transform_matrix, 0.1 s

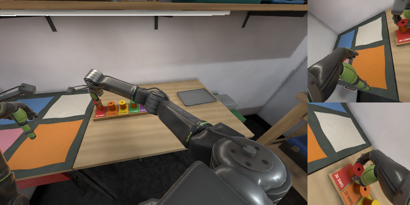R 692 -105 913, 0 -1 -100, 100 3 0, 30, tips 15 24 124, 24 70 125, 6 68 125, -10 43 56, -22 42 51. L 573 140 1009, 0 0 -100, -100 0 0, 96, tips 15 12 123, 21 -106 124, 4 -106 125, -13 -107 122, -28 -104 102. Base. Head -39 40. Camera 91 -54 1336, 59 -48 -65, -63 -78 0
right matrix: -0.031 1.000 0.000 0.692 0.999 0.031 -0.007 -0.105 -0.007 -0.001 -1.000 0.913; gripper: 0.030; thumb: 0.015 0.024 0.124; index: 0.024 0.070 0.125; middle: 0.006 0.068 0.125; ring: -0.010 0.043 0.056; little: -0.022 0.042 0.051
left matrix: 0.000 -1.000 -0.002 0.573 -1.000 0.000 0.001 0.140 -0.001 0.002 -1.000 1.009; gripper: 0.096; thumb: 0.015 0.012 0.123; index: 0.021 -0.106 0.124; middle: 0.004 -0.106 0.125; ring: -0.013 -0.107 0.122; little: -0.028 -0.104 0.102
base: 0.000 0.000 0.000
head: -0.681 0.700

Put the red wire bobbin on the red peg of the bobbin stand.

right matrix: -0.031 1.000 0.000 0.692 1.000 0.031 -0.007 -0.106 -0.007 -0.001 -1.000 0.906; gripper: 0.015; thumb: 0.016 0.044 0.118; index: 0.022 0.059 0.122; middle: 0.006 0.057 0.121; ring: -0.011 0.042 0.056; little: -0.021 0.041 0.052
left matrix: 0.000 -1.000 -0.001 0.573 -1.000 0.000 0.001 0.140 -0.001 0.001 -1.000 1.009
